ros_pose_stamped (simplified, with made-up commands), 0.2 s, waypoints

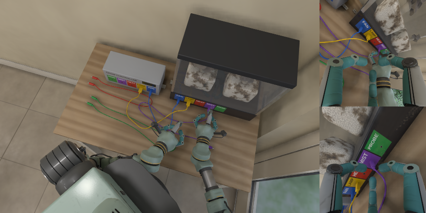R 628 69 49, 85 47 -25, -21 -12 -97, 31, tips 0 -23 133, 20 12 133, -20 12 133. L 446 116 131, 87 14 -47, 46 8 88, 27, tips 0 22 132, 19 -11 133, -18 -11 132. Base. Camera 161 -9 1101, 28 24 -93, 72 -69 4
right_pose: {position: {x: 0.6280, y: 0.0692, z: 0.0489}, orientation: {x: -0.681, y: 0.400, z: -0.311, w: 0.529}}
right_gripper: {position: 0.0307}
right_thumb: {thumb_x: 0.0000, thumb_y: -0.0233, thumb_z: 0.1328}
right_index: {index_x: 0.0204, index_y: 0.0116, index_z: 0.1327}
right_middle: {middle_x: -0.0200, middle_y: 0.0116, middle_z: 0.1326}
left_pose: {position: {x: 0.4460, y: 0.1155, z: 0.1312}, orientation: {x: 0.553, y: 0.654, z: 0.393, w: 0.336}}
left_gripper: {position: 0.0275}
left_thumb: {thumb_x: 0.0000, thumb_y: 0.0219, thumb_z: 0.1325}
left_index: {index_x: 0.0190, index_y: -0.0111, index_z: 0.1326}
left_middle: {middle_x: -0.0185, middle_y: -0.0105, middle_z: 0.1322}
base: {forward: 0.0000, left: 0.0000, turn_left: 0.000}

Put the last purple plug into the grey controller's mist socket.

right_pose: {position: {x: 0.5849, y: 0.0435, z: 0.0863}, orientation: {x: -0.698, y: 0.411, z: -0.296, w: 0.506}}
right_gripper: {position: 0.0303}
right_thumb: {thumb_x: 0.0000, thumb_y: -0.0232, thumb_z: 0.1328}
right_index: {index_x: 0.0208, index_y: 0.0119, index_z: 0.1325}
right_middle: {middle_x: -0.0203, middle_y: 0.0118, middle_z: 0.1324}
left_pose: {position: {x: 0.4466, y: 0.1124, z: 0.1313}, orientation: {x: 0.554, y: 0.653, z: 0.392, w: 0.336}}
left_gripper: {position: 0.0280}
left_thumb: {thumb_x: 0.0000, thumb_y: 0.0220, thumb_z: 0.1321}
left_index: {index_x: 0.0194, index_y: -0.0107, index_z: 0.1326}
left_middle: {middle_x: -0.0186, middle_y: -0.0104, middle_z: 0.1318}
base: {forward: 0.0002, left: 0.0001, turn_left: 0.000}
